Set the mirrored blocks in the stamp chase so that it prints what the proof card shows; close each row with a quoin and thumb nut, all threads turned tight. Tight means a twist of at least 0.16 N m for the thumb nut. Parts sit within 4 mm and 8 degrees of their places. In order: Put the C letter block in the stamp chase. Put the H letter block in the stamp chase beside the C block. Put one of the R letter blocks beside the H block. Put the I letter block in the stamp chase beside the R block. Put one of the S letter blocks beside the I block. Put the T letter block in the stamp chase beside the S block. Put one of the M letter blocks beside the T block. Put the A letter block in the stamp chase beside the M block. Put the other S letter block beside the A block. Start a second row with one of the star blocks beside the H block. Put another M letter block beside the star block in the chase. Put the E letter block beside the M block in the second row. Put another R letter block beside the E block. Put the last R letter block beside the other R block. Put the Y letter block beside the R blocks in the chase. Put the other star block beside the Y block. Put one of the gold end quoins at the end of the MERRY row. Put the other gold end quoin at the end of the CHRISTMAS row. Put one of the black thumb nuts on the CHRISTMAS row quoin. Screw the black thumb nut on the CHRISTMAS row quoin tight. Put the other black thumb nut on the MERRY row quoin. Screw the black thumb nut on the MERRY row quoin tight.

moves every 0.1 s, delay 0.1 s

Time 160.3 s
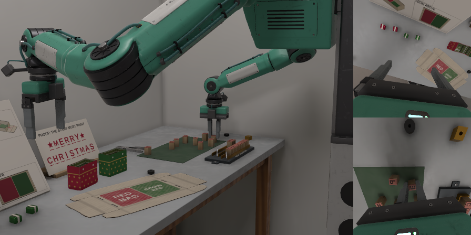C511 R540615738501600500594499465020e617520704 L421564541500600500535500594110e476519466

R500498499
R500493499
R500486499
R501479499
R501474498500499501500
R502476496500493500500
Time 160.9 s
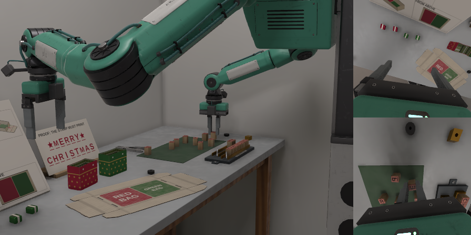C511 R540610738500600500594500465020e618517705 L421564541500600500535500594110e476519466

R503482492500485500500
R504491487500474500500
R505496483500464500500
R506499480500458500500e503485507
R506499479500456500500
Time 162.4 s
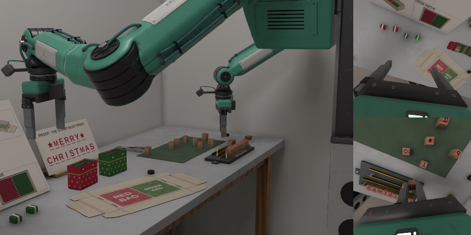C511 R547603711500600500488500599020e625496713 L421564541500600500535500594110e476519466

R505499479500455500500
R505499479500457500500
R505501483500465500500
R504504488500475500500
R502508492500486500500
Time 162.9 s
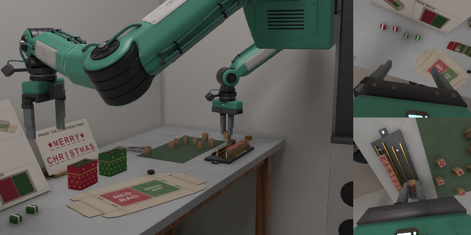C511 R549603700500600500421500562020e624494714 L421564541500600500535500594110e476519466

R501511496500494500500
R501510498
R501507500
R501504500
R501501499
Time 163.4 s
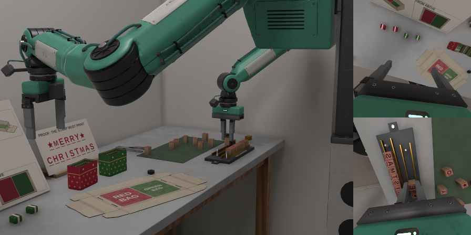C511 R550608699500600500414500551020e624498713 L421564541500600500535500594110e476519466

hold
hold
R502500501501499500500
R502501503
R502503502500500500500
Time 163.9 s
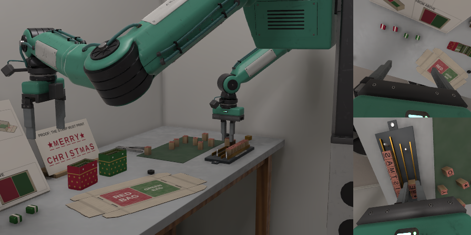C511 R550609699500600500413500550020e624498713 L421564541500600500535500594110e476519466

R502505501
R501506500
R501506500
R501504500
R501502500
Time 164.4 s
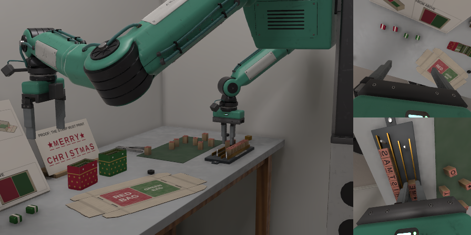C511 R551612700500600500414500550020e623500712 L421564541500600500535500594110e476519466

hold
hold
hold
R501499499500500500510
R501499499500500500508
hold
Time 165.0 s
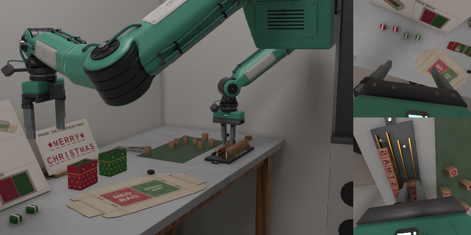C511 R551612700500600500414500550029e623500712 L421564541500600500535500594110e476519466

hold
R500497499
R500493499
R498489501500502500500
R495485504500505500500
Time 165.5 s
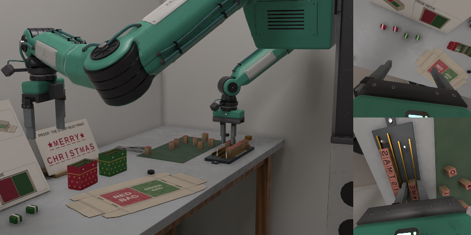C511 R550611700500600500414500551028e623499712 L421564541500600500535500594110e476519466

R488485511500512500503
R479489519500521500500
R471494525500528500500
R467497529500532500500
R464498531500534500500
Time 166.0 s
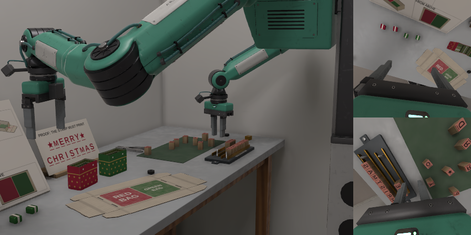C511 R540606709500600500437500577031e621501713 L421564541500600500535500594110e476519466

R464498532501535501500
R465499532501535501500
R465501532500535500500
R465503530500533500500
R467504528501531500500
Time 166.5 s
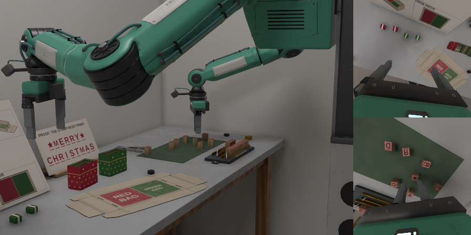C511 R520606727500600499496501600031e607516708 L421564541500600500535500594110e476519466

R473505523501526500500
R481503517501519500500
R490501509501511500500
R497500504
hold
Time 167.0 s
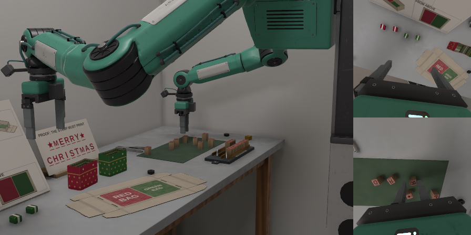C511 R509609737501600500532500595031e592523705 L421564541500600500535500594110e476519466

hold
hold
R501502500
R502505500
R502509500
R502512500
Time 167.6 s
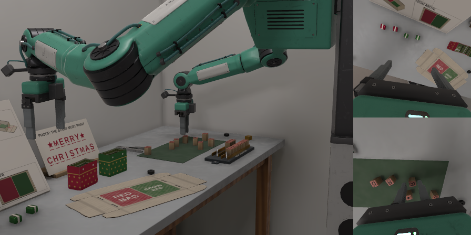C511 R509610737501600500532500595031e591524704 L421564541500600500535500594110e476519466

R501511499
R500507499500500501469
R500503499
R501500499
R501500499
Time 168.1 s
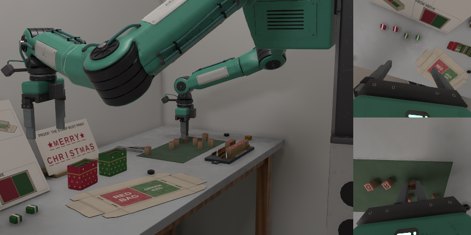C511 R510615737500600500532500595020e590526703 L421564541500600500535500594110e476519466

R501499499
R501495499
R501488499
R501479499
R503475497500498500500
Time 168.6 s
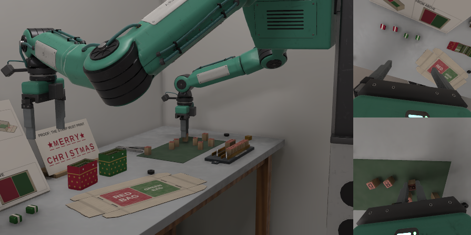C511 R510612737500600500532500595020e591525703 L421564541500600500535500594110e476519466

R509476491500492500500
R516480483500485500500
R523488474500476500500
R529495467500470499500
R533499463500467499500
